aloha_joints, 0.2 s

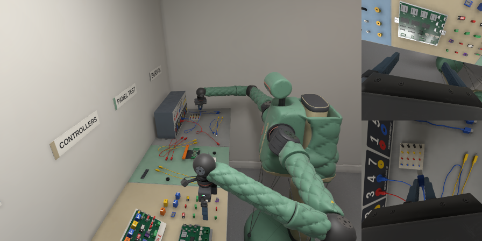R joints 77 83 -70 109 65 -99 93, 670 -670 164, 15 -40 -91, -94 -35 0, 15. L joints 116 102 -92 116 -85 113 -165, 456 699 256, 0 0 -100, 0 -100 0, 110. Torso joints 573. Base. Camera 342 1438 987, 23 -89 -40, -97 -20 -10
[2.029, 1.788, -1.612, 2.023, -1.478, 1.976, -2.884, 1.00, 1.347, 1.443, -1.223, 1.908, 1.143, -1.728, 1.615, 0.13, 0.573, 0.000, 0.000, 0.000]

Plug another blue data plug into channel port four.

[2.029, 1.788, -1.612, 2.023, -1.478, 1.976, -2.884, 1.00, 1.353, 1.442, -1.207, 1.913, 1.153, -1.677, 1.453, 0.00, 0.573, 0.000, 0.000, 0.000]
